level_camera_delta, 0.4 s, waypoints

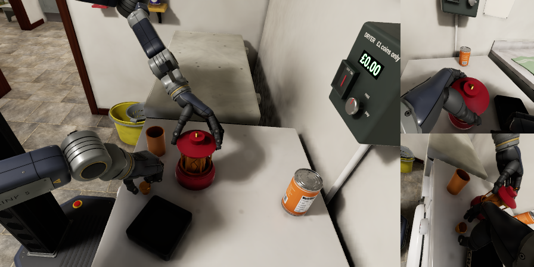R -123 512 378, 0 100 0, 61 0 79, 43, tips 15 18 124, 24 76 125, 6 76 125, -10 41 60, -22 40 55. L 11 430 450, -7 71 -70, -100 -1 9, 96, tips 15 12 123, 21 -105 124, 4 -98 125, -12 -99 122, -28 -98 105. Base. Camera 556, 3 66 75, 100 -5 0

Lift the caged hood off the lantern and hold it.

R500466500500500500501t500500500i500500500m500500500r500499506l500498504 L500500500500500500487t500485503i500505501m500503500r500500500l500500500 B500500500
